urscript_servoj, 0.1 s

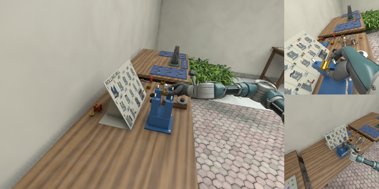R joints 110 80 -106 109 33 -75 147, 597 -471 944, 83 -1 -56, -1 -100 0, 24, tips 15 28 124, 23 67 125, 7 67 125, -10 43 55, -22 42 50. Torso joints 506. Base. Camera 598 335 1362, 16 -86 -49, -97 -22 8
servoj([1.9188, 1.3910, -1.8520, 1.8980, 0.5677, -1.3033, 2.5731])
rq_move(192)
set_thumb([0.015, 0.028, 0.124])
set_index([0.023, 0.067, 0.125])
set_middle([0.007, 0.067, 0.125])
set_ring([-0.010, 0.043, 0.055])
set_little([-0.022, 0.042, 0.050])
set_torso([0.506])
set_base([0.000, 0.000, 0.0000])

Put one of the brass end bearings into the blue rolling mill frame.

servoj([1.8495, 1.3939, -1.8735, 1.9059, 0.5055, -1.2706, 2.6476])
rq_move(232)
set_thumb([0.018, 0.051, 0.116])
set_index([0.022, 0.056, 0.122])
set_middle([0.006, 0.055, 0.121])
set_little([-0.021, 0.041, 0.051])
set_base([0.000, 0.000, 0.0004])
